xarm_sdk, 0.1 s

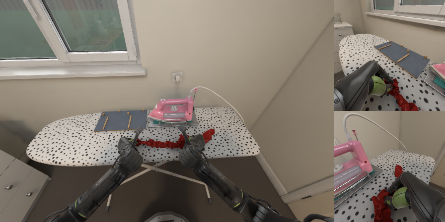R 461 -161 881, 60 22 -76, 34 -94 -1, 0, tips 15 35 125, 17 49 125, 7 45 65, -10 43 57, -22 42 52. L 478 124 879, 57 -30 -76, -47 -88 0, 0, tips 8 -40 124, 17 -51 125, 6 -45 65, -10 -42 58, -22 -41 52. Base. Head -6 43. Camera 104 -8 1433, 73 -7 -68, -10 -100 0
right.set_servo_cartesian([461.2, -161.4, 880.9, -179.5, -40.1, 19.4])
right.set_gripper_position(0)
right.move_thumb(14.8, 35.0, 124.9)
right.move_index(17.0, 49.2, 124.8)
right.move_middle(6.6, 44.7, 64.7)
right.move_ring(-10.1, 42.6, 57.4)
right.move_little(-22.1, 41.5, 52.2)
left.set_servo_cartesian([477.9, 124.4, 878.6, 179.7, -40.1, -27.6])
left.set_gripper_position(0)
left.move_thumb(8.1, -39.7, 124.4)
left.move_index(16.7, -50.6, 125.3)
left.move_middle(6.3, -44.8, 64.9)
left.move_ring(-9.9, -42.3, 57.7)
left.move_little(-22.0, -41.5, 52.3)
base.move(0.0, 0.0, 0.0)
head.move(-5.6, 43.0)

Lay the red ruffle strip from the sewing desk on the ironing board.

right.set_servo_cartesian([462.3, -160.3, 878.4, -179.4, -40.0, 19.4])
right.move_thumb(15.3, 44.6, 122.2)
right.move_index(18.4, 40.4, 121.3)
right.move_middle(6.6, 44.7, 64.8)
right.move_ring(-10.2, 42.6, 57.4)
right.move_little(-21.8, 41.5, 52.3)
left.set_servo_cartesian([478.3, 126.0, 876.0, 179.8, -39.9, -27.6])
left.move_thumb(15.2, -51.0, 121.8)
left.move_index(18.4, -40.4, 121.5)
left.move_middle(6.3, -44.8, 65.2)
left.move_ring(-10.0, -42.2, 57.9)
left.move_little(-21.7, -41.4, 52.4)
head.move(-5.8, 43.0)
